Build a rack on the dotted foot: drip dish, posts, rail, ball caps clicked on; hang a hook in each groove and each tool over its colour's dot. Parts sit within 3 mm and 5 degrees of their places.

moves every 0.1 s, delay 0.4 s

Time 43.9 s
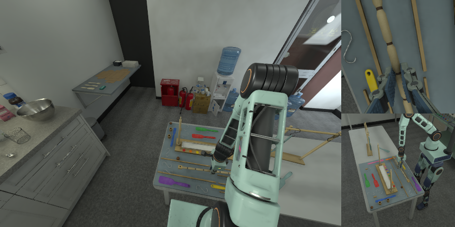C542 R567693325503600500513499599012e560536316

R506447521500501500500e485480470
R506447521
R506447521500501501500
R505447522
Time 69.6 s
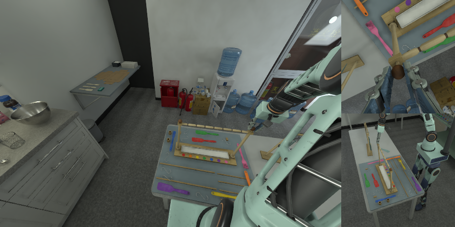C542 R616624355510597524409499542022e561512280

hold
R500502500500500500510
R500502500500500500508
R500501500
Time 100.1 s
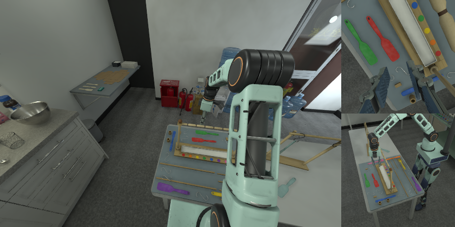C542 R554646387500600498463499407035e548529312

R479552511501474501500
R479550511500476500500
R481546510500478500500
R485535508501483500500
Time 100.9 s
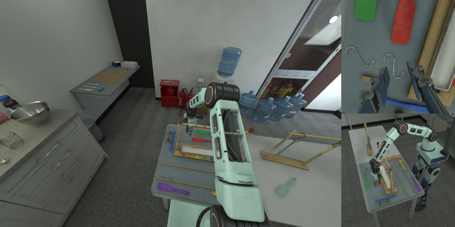C542 R536690396501600497536497407035e545559334

hold
hold
hold
hold
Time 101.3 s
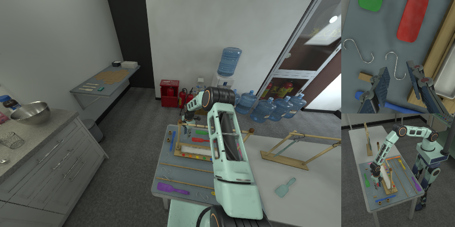C542 R534695397501600498544498410035e544564336

R498511497
R495522493
R494524493
R496519495
R498515498
R500511499
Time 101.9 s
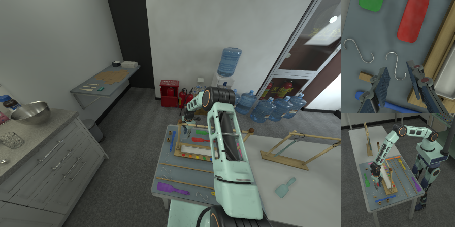C542 R533696397501600499544499410035e543565337

R501501501
R504494503
R509494511
R513497516
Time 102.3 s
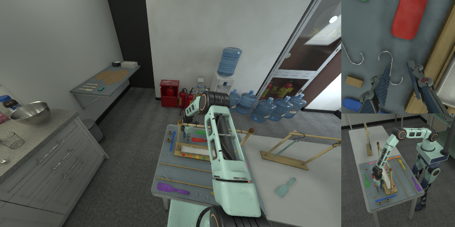C542 R532705395501600499544498410035e542570338

R513502515
R509504510
R504505505
R501507501
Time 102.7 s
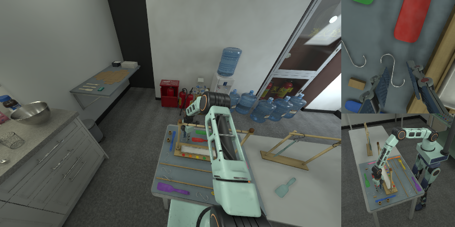C542 R534704397501600499544498410035e543571339

R501508501
R500508500
R501508499
R501508498499500500490
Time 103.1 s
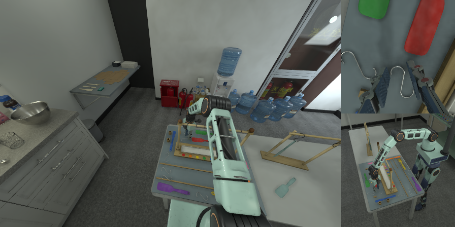C542 R537706401501600498544498410035e546576339

hold
hold
R502508497
hold
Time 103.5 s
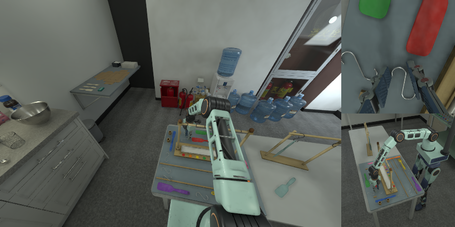C542 R537707403501600499544499410035e546577340

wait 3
R502494498
R505480499499501499500
R514469505500502499500
R525467507500504500500
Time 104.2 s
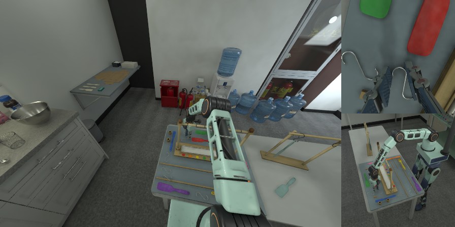C542 R537707403500600500544500410027e546577340

R530461508500506499500
R527453506500508498500
R515445502499508498500
R506441498499508497500
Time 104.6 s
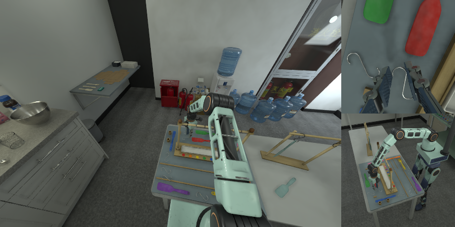C542 R540699403501600499542499409027e548571338

R500439497500507497500
R499440496500507497500
R500440497499508497500e487472484
R499441497499508497500
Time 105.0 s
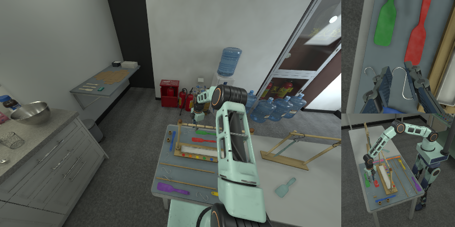C542 R551679405502600499533498405027e552560334

R498440497499507496500
R500440496499507496500
R503440493499508496500
R507443489500508495500
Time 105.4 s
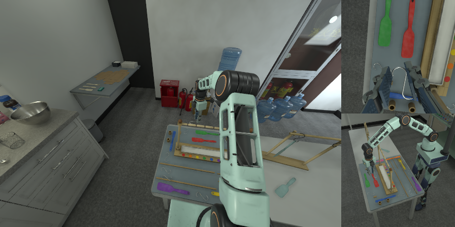C542 R551652404507600499521497402027e548544326

R517453478500509491500
R527466465500509488500
R534482458500508486500
R539493454500507485500
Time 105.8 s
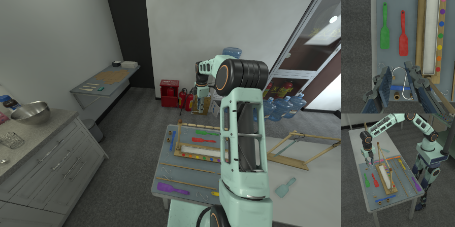C542 R551626401512599497510496401027e544535318

R540499453500507485500
R540501453500507485500
R539501453499507485500
R540501453499507484500
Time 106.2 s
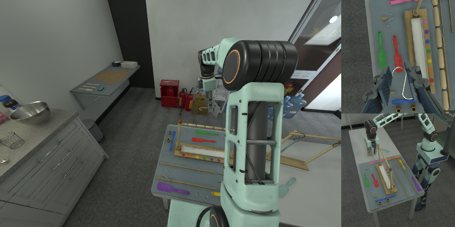C542 R562610388528596496496497400027e541523306

R540501453500507484500
R538504454500507484500
R529520466500507480500
R518536479500506477500
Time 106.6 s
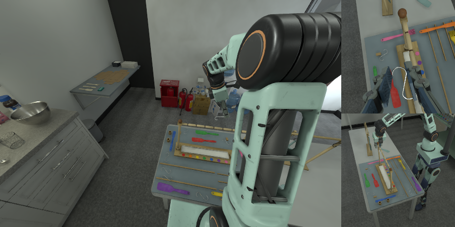C542 R582610365550586492484500401027e539513290

R508536492500504481500
R502527498500502487500
R501515499500501494500
hold
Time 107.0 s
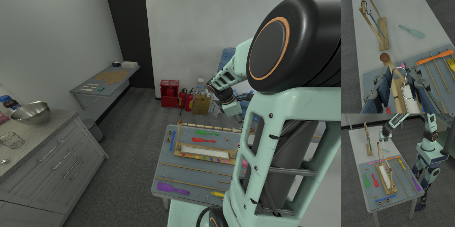C542 R595614349568572487475506403027e538512288

R500501500500500500500
hold
R499500500
hold
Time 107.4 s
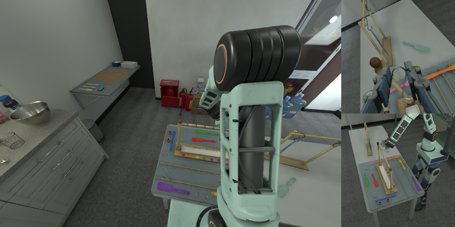C542 R598625346581556484473512404027e533519300

hold
hold
R501501508
R501501516501499500500
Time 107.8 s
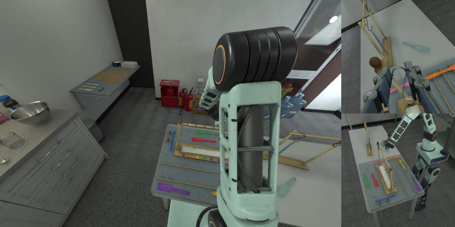C542 R598625346581556484473512404027e532520300

R501503518502499500500
R501503515
R501505512
R501508509
